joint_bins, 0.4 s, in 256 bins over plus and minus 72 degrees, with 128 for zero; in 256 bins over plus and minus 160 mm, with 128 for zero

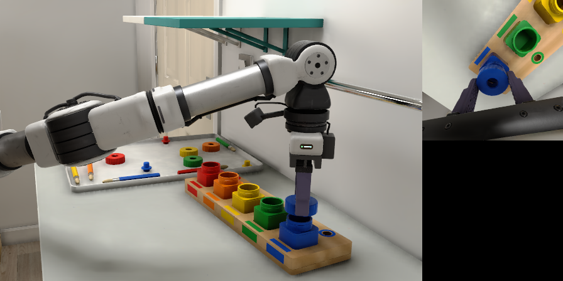R joints 62 107 -82 47 -83 107 -163, 760 -398 105, 0 -1 -100, 50 86 -1, 51. Torso joints 533. Base. Camera 355 -1025 402, 35 90 -26, 93 -36 1

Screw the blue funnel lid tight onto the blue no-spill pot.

128 128 128 129 128 128 128 108 128 128 128 128
